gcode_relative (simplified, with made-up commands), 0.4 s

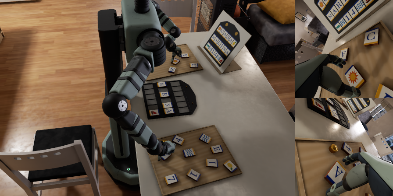R 112 -413 29, 0 0 -100, 81 59 0, 75, tips 13 -5 105, 20 83 105, 5 83 105, -8 34 56. L 312 301 44, -2 0 -100, -73 -69 1, 67, tips 13 1 104, 20 -79 105, 5 -79 105, -8 -34 55. Base. Camera -74 -1090 1170, 9 68 -73, 99 -13 0

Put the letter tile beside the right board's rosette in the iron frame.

T1 G91 G1 X0.0 Y0.3 Z-6.0 A0.0 B0.0 C0.0 S75.2
T2 G91 G1 X0.0 Y0.0 Z0.0 A0.0 B0.0 C0.0 S67.0
